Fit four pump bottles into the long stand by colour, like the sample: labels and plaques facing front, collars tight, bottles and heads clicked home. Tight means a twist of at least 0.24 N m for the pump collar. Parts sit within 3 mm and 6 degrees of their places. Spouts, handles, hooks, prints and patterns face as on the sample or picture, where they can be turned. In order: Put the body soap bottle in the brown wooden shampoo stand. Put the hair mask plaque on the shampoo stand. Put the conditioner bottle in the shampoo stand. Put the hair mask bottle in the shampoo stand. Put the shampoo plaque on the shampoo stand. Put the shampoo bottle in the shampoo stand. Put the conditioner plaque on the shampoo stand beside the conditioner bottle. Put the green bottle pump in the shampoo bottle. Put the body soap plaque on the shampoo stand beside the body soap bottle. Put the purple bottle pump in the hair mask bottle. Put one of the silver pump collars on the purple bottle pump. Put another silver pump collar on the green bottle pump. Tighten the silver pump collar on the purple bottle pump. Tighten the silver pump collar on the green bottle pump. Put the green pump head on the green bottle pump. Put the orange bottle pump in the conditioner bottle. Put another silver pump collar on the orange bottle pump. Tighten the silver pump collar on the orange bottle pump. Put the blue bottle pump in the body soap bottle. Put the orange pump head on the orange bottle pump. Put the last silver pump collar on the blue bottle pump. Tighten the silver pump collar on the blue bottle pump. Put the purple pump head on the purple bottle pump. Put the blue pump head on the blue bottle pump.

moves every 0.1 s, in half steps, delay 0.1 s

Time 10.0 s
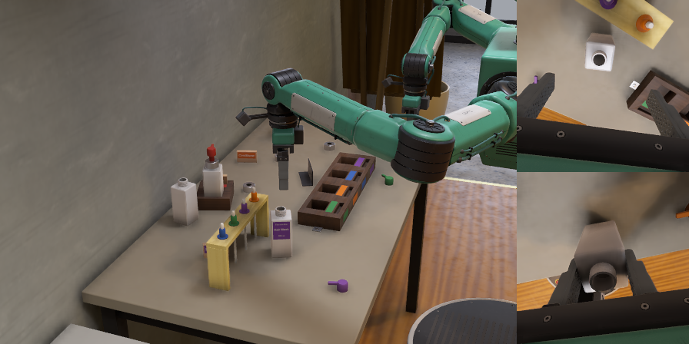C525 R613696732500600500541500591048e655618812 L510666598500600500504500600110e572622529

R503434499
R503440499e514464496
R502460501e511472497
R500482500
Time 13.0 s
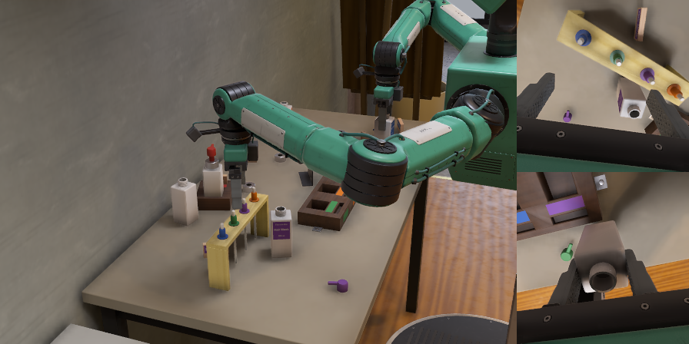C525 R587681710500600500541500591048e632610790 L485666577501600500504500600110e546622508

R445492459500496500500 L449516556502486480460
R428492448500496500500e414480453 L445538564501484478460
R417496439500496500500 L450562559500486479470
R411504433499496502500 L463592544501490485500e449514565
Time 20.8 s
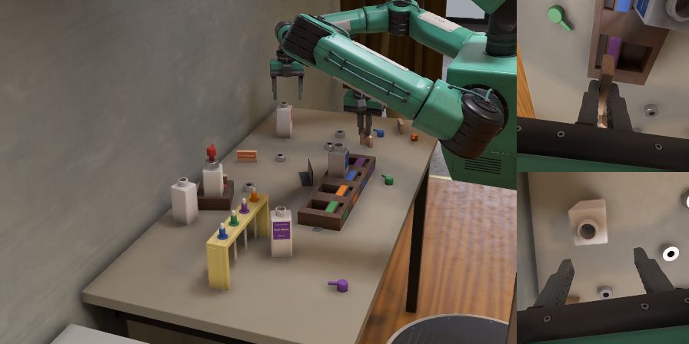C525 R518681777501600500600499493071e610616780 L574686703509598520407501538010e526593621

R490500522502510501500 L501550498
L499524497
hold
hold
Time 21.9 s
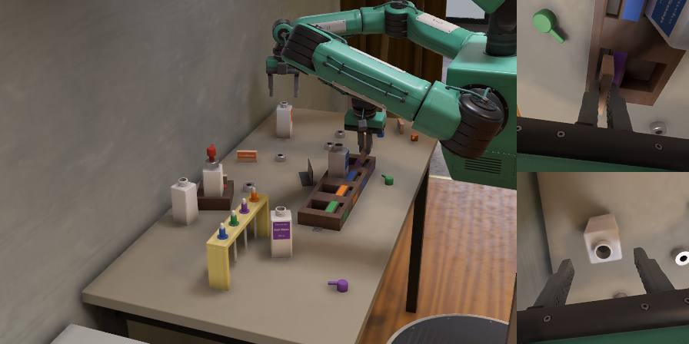C525 R515681783500600501599500485071e608617779 L575698704509598520407501537010e525599625

hold
R504508497 L505504496
R505520498 L507506495500498500500
R505538498 L506510497
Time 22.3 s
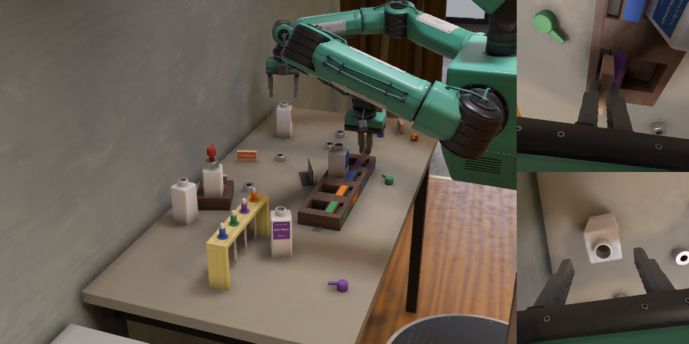C525 R515682783500600501599500485071e608617779 L575698703509598520407501537010e525599625

R503552499e494516499 L503510499
R501560498 L501512498
R499554497500500500500 L501514498
R501540498 L501516498
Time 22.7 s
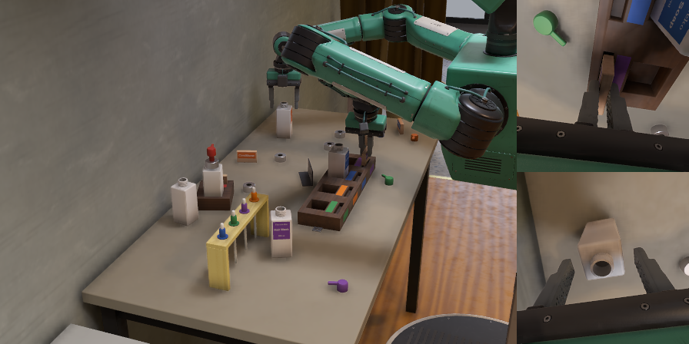C525 R516693783500600501599500485071e607620780 L575700703509598520407501537010e526599626

R503524499500500500460 L501514498
R501512498500500500460 L502514496
R502506496500500500460 L501512498
R501502498500500500490 L501512498
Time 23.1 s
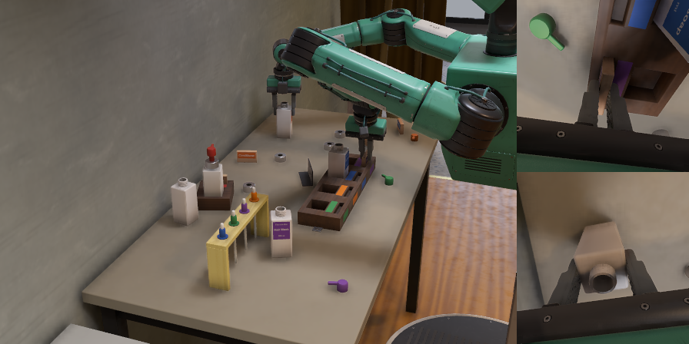C525 R516697783501600501599499485049e607623779 L576703703509598520407501537010e525601627

R501502498500500500490 L501510498
R501502498500500500490 L501506498
hold
L501504498500500500500
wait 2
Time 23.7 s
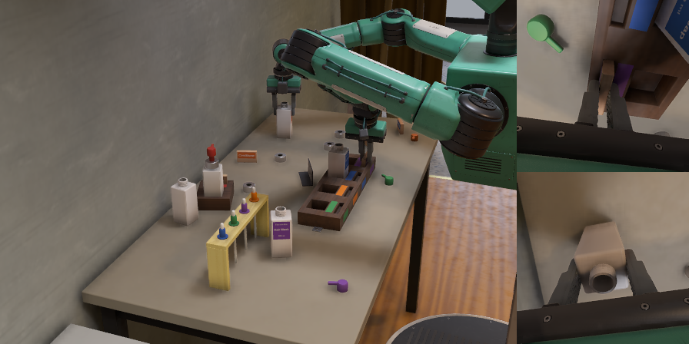C525 R516697783501600500599499485049e606623779 L576704703509597520407501537010e525602627

hold
R502490496 L501504498500500500513
R501472494
R504442480
R510416460500502500500 L501498498
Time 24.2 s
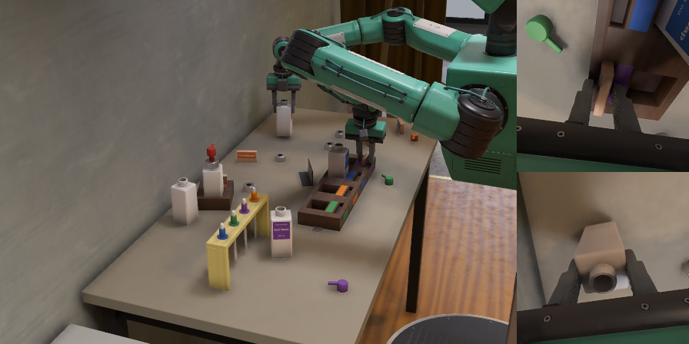C525 R516692782501600500599499485049e607621780 L575705703509597520407501537023e525602627

R515398438500504500500 L501486498
R520396422500504500500 L502468496
R520396408500504500500 L498438492500502500500e502460471
R522402401500504500500e508438486 L491410479499506502500
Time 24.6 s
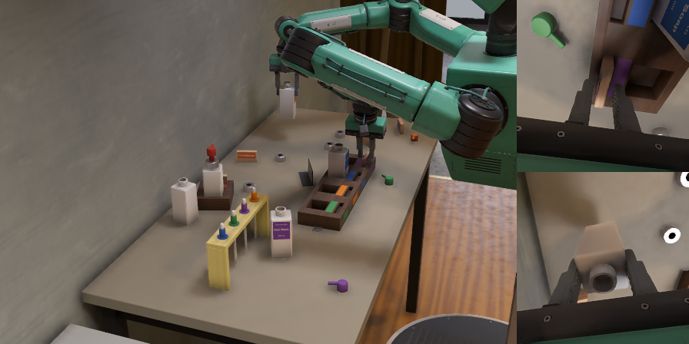C525 R519673769500600501598500483049e610612780 L575700703509597520407501537023e525601626

R524414393500506500500 L475392457500512504500
R526426385499506497500 L461392433499520506500
R527450378499506497500 L447412410496526507500
R527472374500506500500 L437438393496532507500
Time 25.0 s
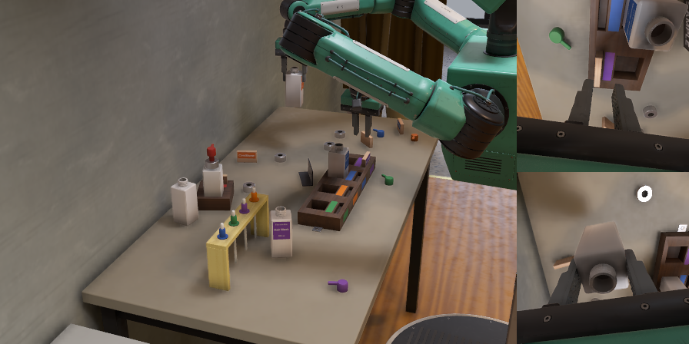C525 R524655743500600501598500478049e611599776 L567676690508598519413498549023e523588604

R528488372500506500500 L431468383495536509500
R527496374498506499500e474474468 L431492380493536508540e488516364
R528500372498506499500 L429506380493536508540e496524366
R531502371500506500500 L427512379493536508538e502532362
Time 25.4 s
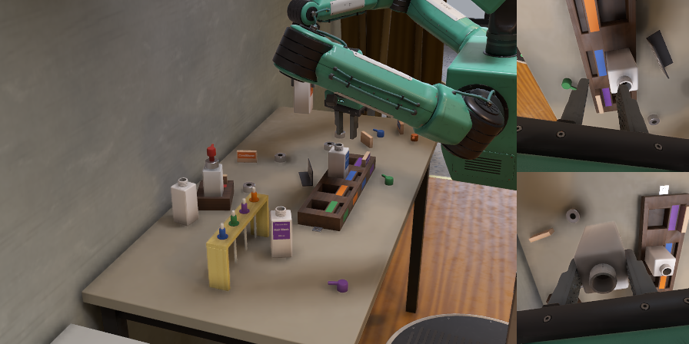C525 R530653717500600501596500474049e606593769 L552672666506599515429494570055e520591575

R529500370500506500500 L428514377493538508500e510540364
R530502373498506499500 L430516378492538507500e519542369
R529508375497506501500 L429520380493536505500e529546375
R528516377499506502500 L428522381493536505500e537546381
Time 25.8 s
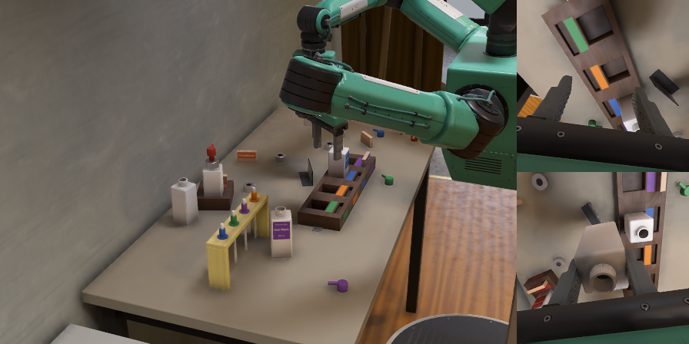C525 R536653690500600500595500469049e598588758 L537674641505599510450494587071e524599546

R528534381500506500500 L430522382494536506500e544548390
R527558387500506500500 L429520380492538507500e549550392
R522586409 L430520378492536507500e554550404
R516600436498502499500 L430516382493536505500e557550412
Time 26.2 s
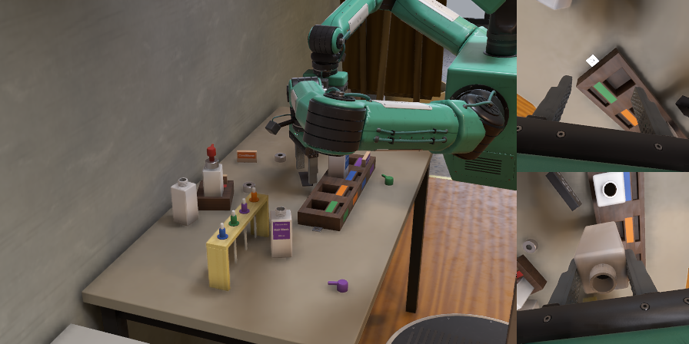C525 R540662668500600501594500466049e589587747 L524678620503600506472495596071e532607528

R512596465498502499500 L436514395494532503500e551542432
R508584486 L445512409492528502500
R504560497 L461508433494520503500
R502536501499500502500 L477506458496512503500
